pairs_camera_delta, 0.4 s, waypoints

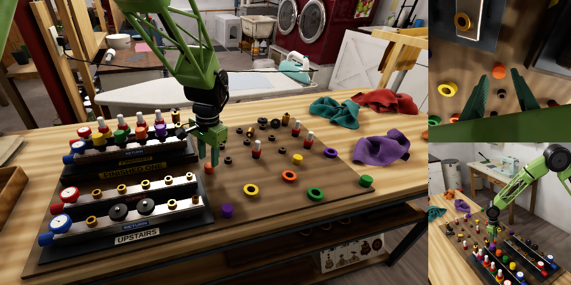R -17 57 693, 1 81 58, -70 -41 58, 44. Base. Camera 1367, 0 -81 -59

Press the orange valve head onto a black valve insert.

position x=+1 y=+16 z=+10 rotation rx=+0.2 ry=-0.7 rz=+0.1 | base forward=+0 left=+0 turn_left=+0.0
